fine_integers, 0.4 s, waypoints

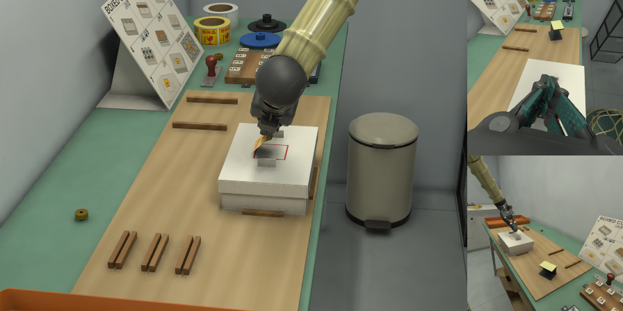R 616 80 943, 36 -64 -68, -93 -26 -25, 0. Base. Camera 75 1362 1614, 39 -79 -47, -91 -42 -3
61572,7961,94322,20221,-17123,10779,10,0,0,0

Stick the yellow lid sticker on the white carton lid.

60673,7692,92695,20232,-15601,8700,0,13,1,2
